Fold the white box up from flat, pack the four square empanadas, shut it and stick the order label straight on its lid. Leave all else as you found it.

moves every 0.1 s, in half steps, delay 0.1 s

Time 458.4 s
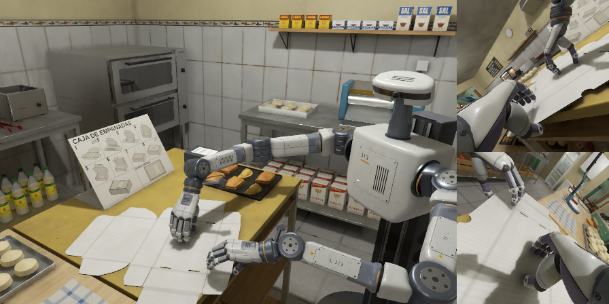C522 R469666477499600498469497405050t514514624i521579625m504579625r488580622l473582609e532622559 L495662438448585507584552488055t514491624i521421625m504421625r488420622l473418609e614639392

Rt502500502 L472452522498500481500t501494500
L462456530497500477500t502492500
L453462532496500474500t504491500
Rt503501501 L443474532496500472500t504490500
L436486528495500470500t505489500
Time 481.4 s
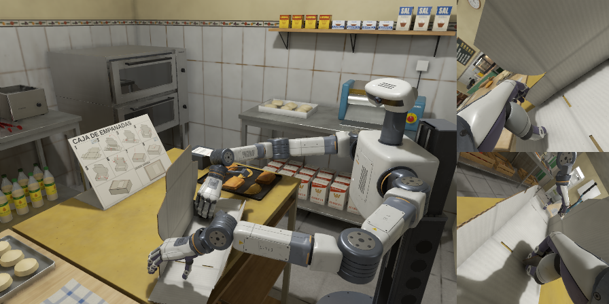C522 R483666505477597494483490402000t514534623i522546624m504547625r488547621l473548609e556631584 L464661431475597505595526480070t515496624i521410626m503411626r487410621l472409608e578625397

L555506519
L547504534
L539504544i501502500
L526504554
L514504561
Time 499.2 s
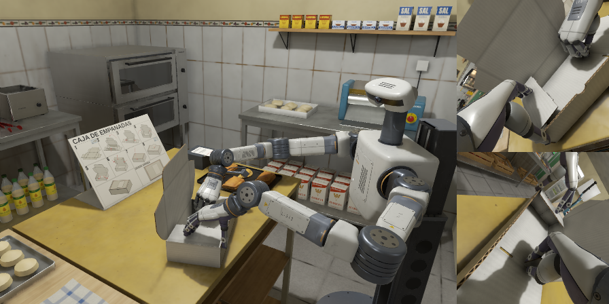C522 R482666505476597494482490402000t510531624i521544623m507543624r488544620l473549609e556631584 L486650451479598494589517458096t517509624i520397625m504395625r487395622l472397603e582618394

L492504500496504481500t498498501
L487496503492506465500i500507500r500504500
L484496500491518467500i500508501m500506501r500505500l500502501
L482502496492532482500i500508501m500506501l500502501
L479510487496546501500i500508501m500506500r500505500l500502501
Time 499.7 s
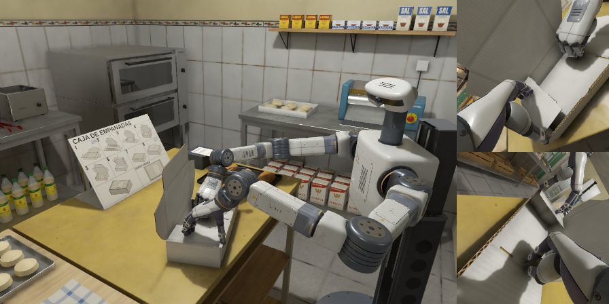C522 R482666505476597494482490402000t510531624i521544623m507544624r488544620l473549609e556631584 L484647452496600491586499449091t515508624i521402625m503401625r487401622l472401605e574615401

L473516483498558518500m501505500r500505500l500502501
L469518482500562527500t500501500i500506500m501505500r500505500l500502501
L467518482501564529500i500505500m500505500r500505500l500503501
L466518486501564531500i500505500m500505500r500505500l500503501e491530510
L467518490498560533500i500506500m500505500r500505500l500503501e486528517
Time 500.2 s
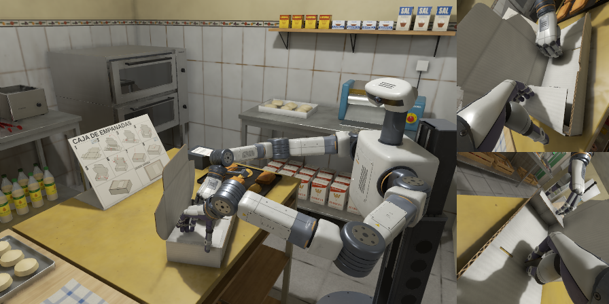C522 R482666505476597494482490402000t510531624i521544623m507544624r488544620l473549609e556631584 L477648449472596499546513412084t515508624i521410625m504409625r487409622l472405607e573623402

L469516493497558536500i500506500m500505500r500505500l500508502e483526521
L470516497499558539500i500506500m500505500r500505500l500511502
L472514497501558539500i500506500m500505500r500505500
L473514502499556539500i500506500m500505500r500505500l500507500
L478520505497542530500i500505500m500505500r500505500l500506500
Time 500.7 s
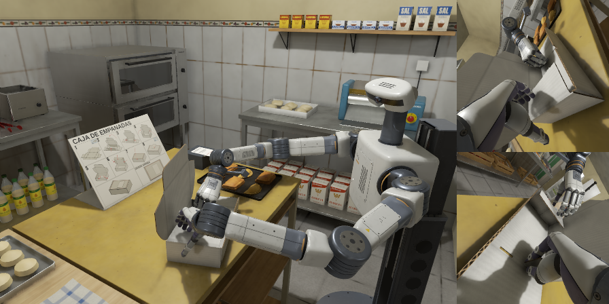C522 R482666505476597494482490402000t510531624i521544623m507544624r488544620l473549609e556631584 L469648449445580523488519403077t515508624i521416625m504416625r487416622l472416609e567628410

L487524509496526518500i500505500m500505500r500505500l500506500
L495530511493510504500i500505500m500505500r500505500l500506500
L501534513491500496500i501505500m500505500r500505500l500506500
L502540507484492488500i501504501m500505500r500505500l500506500
L500542500479488485500i501504501m500505500r500505500l500505500
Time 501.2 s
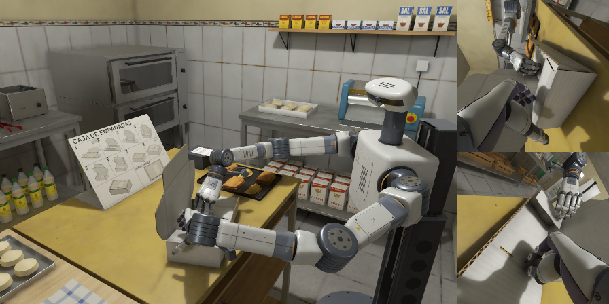C522 R482666505476597494482490402000t510531624i521544623m507544624r488544620l473549609e556631584 L468652453441576528471513405069t515508624i520424625m504424625r487424622l472426609e565630413

L499540498479488485500i501501500m500505500r500505500l500505500
L499536498482488488500i501499500m500505500r500505500l500505500
L497532495484490488500m500505500r500505500l500505500
L498530493488494491500i500499500m500505500r500505500l500505500
L496526493491496494500t500495501i500503499m500501499r500502500l500498500e498494501
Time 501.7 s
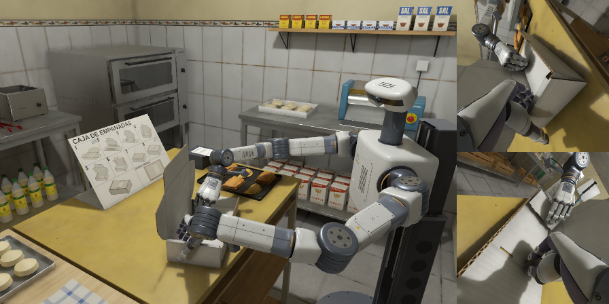C522 R482666505476597494482490402000t510531624i521544623m507544624r488544620l473549609e556631584 L469660452448585510481500402066t515508624i521424626m504431626r488431622l472434609e565629414

L496524491495498495500t500492502i500504499m500501499e498496501
L494516490501500496500e495498505
L494514490505504497500t500495501i500503500m500502500
L493510486507504498500
L493506486509504498500
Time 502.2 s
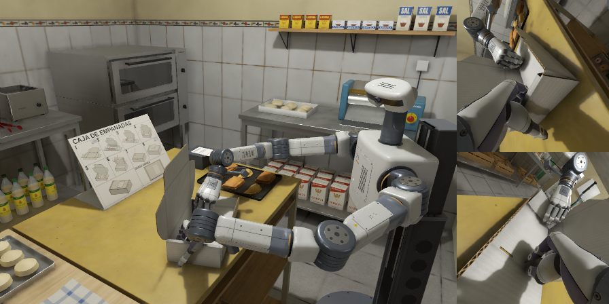C522 R482666505476597494482490402000t510531624i521544623m507544624r488544620l473549609e556631584 L469663450451587510481501402055t515500626i521428625m504431625r487433622l472431609e564629415

L493504488509506498500t500498500i500502500r500501500
L493502488509506498500t500497500i500503500m500503499l500501500
L493500486509504498500t500495501i500504500m500504499
L493500486509504498500t500495500i500505499r500501500
L493500488507504498500t500494500i500505499m500505499l500501500
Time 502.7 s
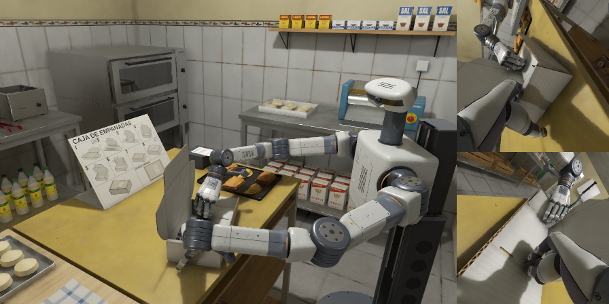C522 R482666504477597494482490402000t510531624i521544623m507544624r488544620l473549609e556631584 L469663447453586519477508403051t515496627i521429625m504431625r487433622l472432609e561628419

L493502488507504498500t500494500i500505499
Lt500495500i500505499m500505499r500502500l500502500
Lt500494499i499506499m500506498r500503500
Lt500494499l500502500
Lt501494499i500506499m501506498r500503500l500502500
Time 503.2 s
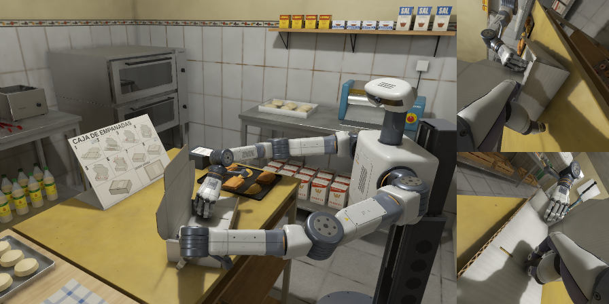C522 R482666504476597494482490402000t510531624i521544623m507544624r488544620l473549609e556631584 L468663446454586523474512404037t515487626i521434624m504435625r487435622l472434609e559627422

Lt501482496i500518498m501518498r500510500l500509500
Lt501482495i500518497m501518498r500515500l500515500
Lt501483495i499518496m500518497r500515499l501515500
L496504493t501488496i499517496m500516496r501506498
Lt501490497i499515496r501506497l502503499
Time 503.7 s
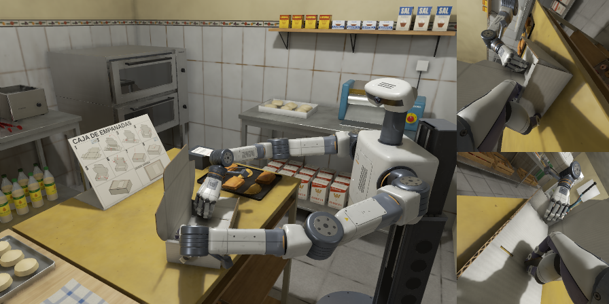C522 R482666504476597493482489402000t510533624i522545624m507545624r488545620l473549609e556631583 L468663447454586524473512404005t516468622i521448624m504448626r487448623l471447610e559627422

Lt501486496i498515496m502511496l502503499
R499524504t507527490i497488494m498495497 L494510490500494508500t501484495i497515494r500503499l502503499
R499514504t507524491i498489494r500499500 L496516493499492522500t501486496i498514495l501502499
R500508502t506522492i497489495 L499520496499490531500t501488496i501512495m501509495
R498504500t506521493i498490495m499495497 L500524498498490533500t501490497r501502499l501502499
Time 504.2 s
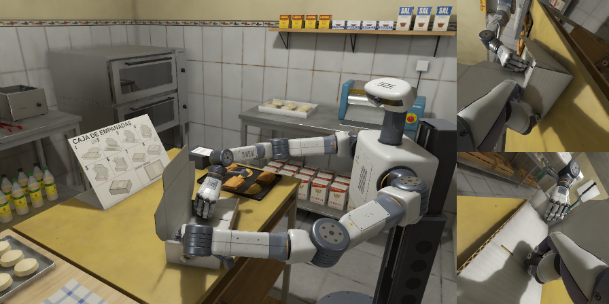C522 R483666504477597494483490402000t510533624i521546624m506546625r488546621l473549609e556631583 L468663447445581522475509404004t516470623i522451625m505451627r487449622l471449610e566633412

R496502499t506520494m499495498 L500528502498492533500t501490497i498509496m500507496l500501500
Ri497492497 L501532504498494533500i498507497m499506497r500500501l501501500
Rt505521493i499494497m500496498 L501532504497494530500i498506497r500501499e541528465
Rt506521493i499495498 L499534504494496525500t501489498i499508497m500506497r500502499l501501500
L498534500489498522500
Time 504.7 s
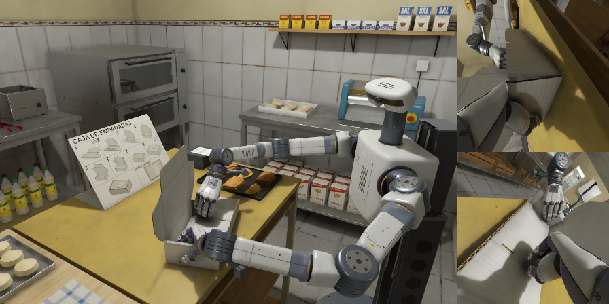C522 R483665505477597494483490402000t511533624i522545624m505546625r488546622l473549609e556631583 L468663448424564514481500402005t516473623i521453624m504453626r488451621l472450609e576638402

Rt505519494i499492497 L497536495483502519500
Rr501497498 L496536491479502518500
L495534486477500517500
Ri498493497 L495534486482498516500
L494532490492496515500
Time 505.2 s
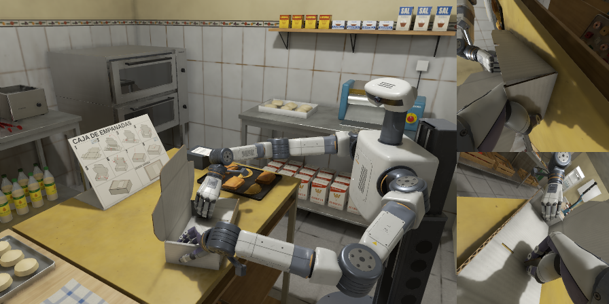C522 R483666505477597494483490402000t511533624i522545624m505546625r488547621l473549609e556631583 L468663447421561507478482404005t517470623i522449626m504451627r488452621l473451609e576636401

L495530495505494512500
L496528499516492510500
L496526499514494510500
L496526499508496510500
Rt504518494
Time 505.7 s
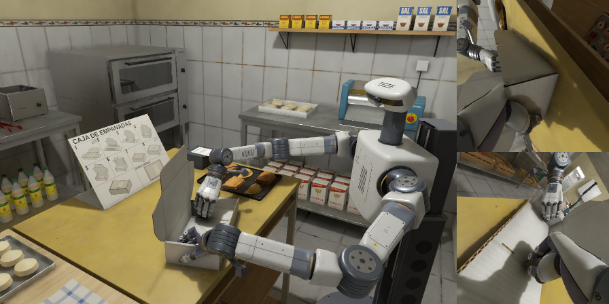C522 R483666505477597494483490402000t511533624i521545624m505546625r488547621l473549609e556631583 L468663447422562510480490403005t516471623i522451625m504452626r488452620l473451609e576637401

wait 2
Rt502509498i500497499m500498499r500499499
Rt500499500i500501500m500501500r500501500
Rt500498500i500502501m500503500r500503500l500503500
Rt501496500i500507502m500505500r500504500l500505500
Rt502491499i501518501m501514500r500513500l499516501
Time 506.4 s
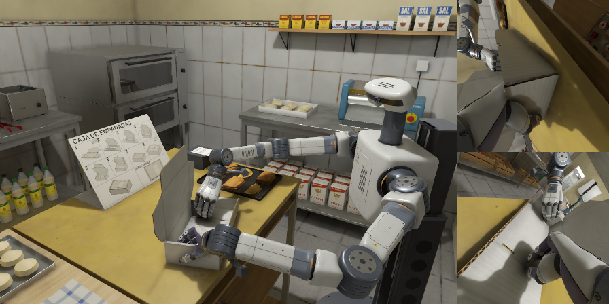C522 R483666505478597494483490402003t510529624i521546624m505549625r488549621l473551609e556631583 L468663447422562510480490402005t516471623i522451625m504452626r488452621l473451609e576637401

Rt505477499i500533501m500523501r500524501l498524501
Rt506464498i500534500m500534501r499535501l500527502
Rt507465498i499529500m499526501r500527501l500524500
Rt507469496l500517498
Rt507481496m499508499r500508499l501510497
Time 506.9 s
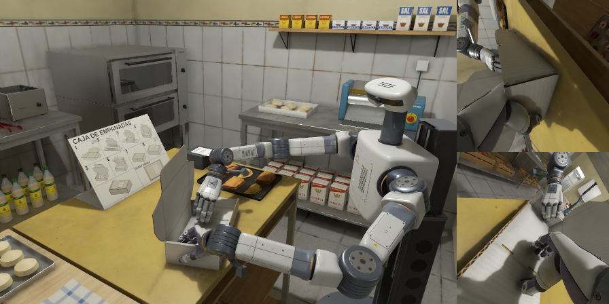C522 R483665504477597494483490402080t516491622i521587626m505584626r487586622l472587610e556631583 L468663447422562510480490402005t516471623i522451625m504452626r488452621l473451609e576637401

Rr500504499
Rt502496499
Rt500503501m500502500l499504499
Rt502507502m500501500
Rt500510502
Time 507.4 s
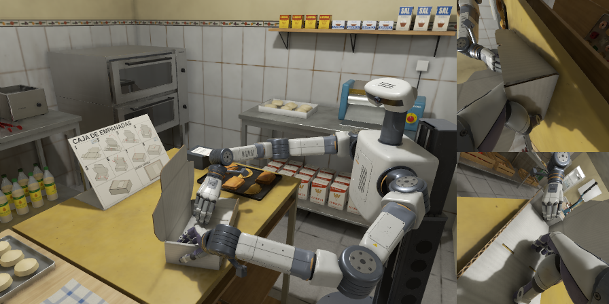C522 R483666505478597494483490402091t520483620i521589626m504589625r487589622l473590609e556631583 L468663447422562510480490402005t516471623i522451625m504452626r488452621l473451609e576637401

Rt499511502
Rt497512502
Rt497509502
hold
Rt497505501
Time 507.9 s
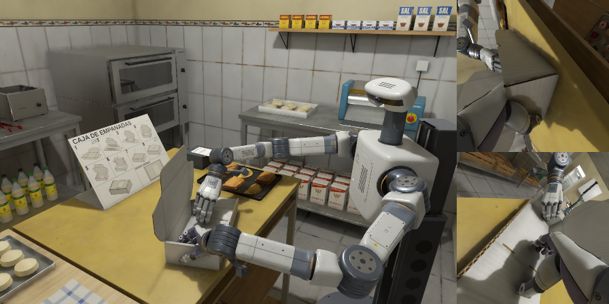C522 R483665505478597495482491402080t517494623i521589626m504589625r487589622l472592608e556631583 L468663447422562510480490402005t516472623i522452625m504452626r488452620l473451609e576637401

Rt497505500
Rt497506500
Rt497506500
hold
Rt498506501
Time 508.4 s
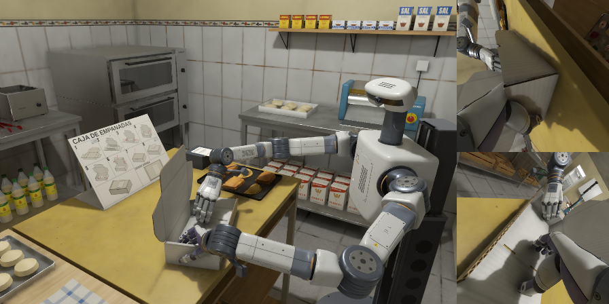C522 R483665505478597495482491402076t514499623i521589626m504589625r487589622l472592608e556631583 L468663447422562509481490402005t516472623i522452625m504452626r488452620l473451609e577637401

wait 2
Rt500504501
hold
Rt501504501
R501484496
R510448494
R516420500498502500500t501500500e499460520
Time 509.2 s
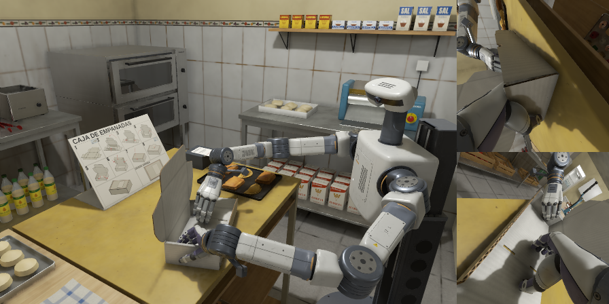C522 R484660504478597494483490402073t514502625i521589626m504589625r487589622l472592608e556628584 L468663447422562509481490402005t516472623i522452625m504452626r488452620l473451609e577637401

R519418509497508497500t501497500e501454529
R517442531493526494500t501499500
R517476559487548493500t500502500
R516498580484560490500t500504500
R517504584482564490500
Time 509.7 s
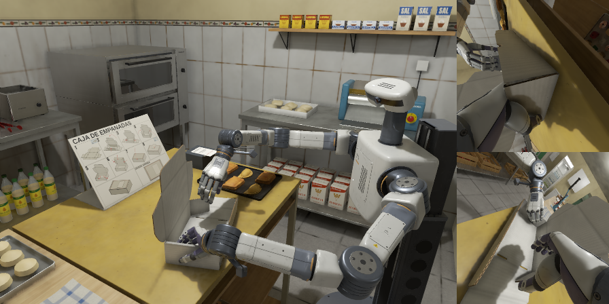C522 R490647516480598492453484413072t515503625i521589626m504589625r487589622l472592608e560622602 L468663447422562509481490402005t516472623i522452625m504452626r488452620l473451609e577637401

R513508575482564488500
R507512565482564488500
R497518547487566493500
R488524524494566499500
R478530505498568501500e487498476
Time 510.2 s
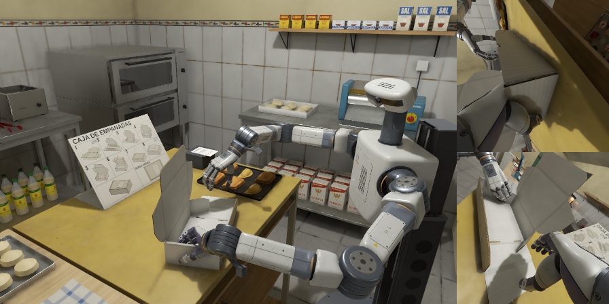C522 R492650531481598490415479452071t515504625i521589626m504589625r487589622l472592608e566623615 L468663447422562509481490402005t516472623i522452625m504452626r488452620l473451609e577637401

R470536495499568504500
R465536490501568504500
R462538487501568504500
R471534475501554502500
R485528459500530502500
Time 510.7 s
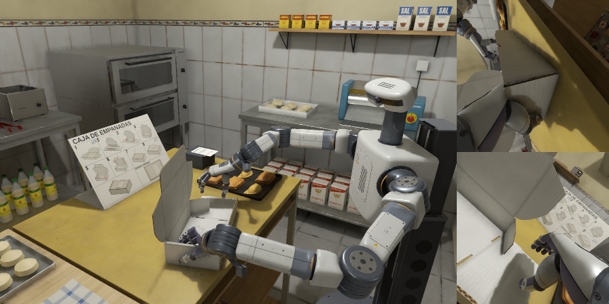C522 R485658531475597502404475510071t515504625i521589626m504589625r487590622l472592608e559626599 L468663447422562509481490402005t516472623i522452625m504452626r488452620l473451609e577637401

R502520449500512500500
R514516448e488500454
R525512446e491496461
R529506447
R526504444
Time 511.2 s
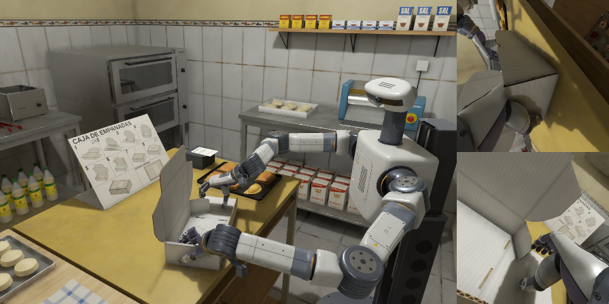C522 R488661518475597504405474519071t515504625i521589626m504589625r487589622l472592608e556627587 L468663447422562509481490402005t516472623i522452625m504452626r488452620l473451609e577637401

R516504440
R502504439
R488502439
R475504441t500504500i501499500m500498500
R464504446t501511500i500495500m500496500e498490432
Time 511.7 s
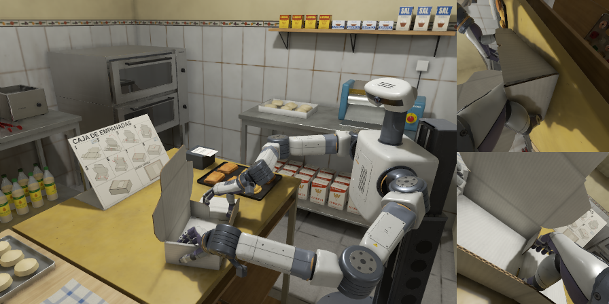C522 R490661503475597504405475519070t515504625i520589626m504589625r487589622l472592608e555627573 L468663447422562509481490402005t516472623i522452625m504452626r488452620l473451609e577637401

R451502455t501516500i500492500m500495500e501488436
R442502468t500496500i500502500m500502500e505492446
R455504481m500503500
R477504492t499489499i501508499
Ri501502499m500503500
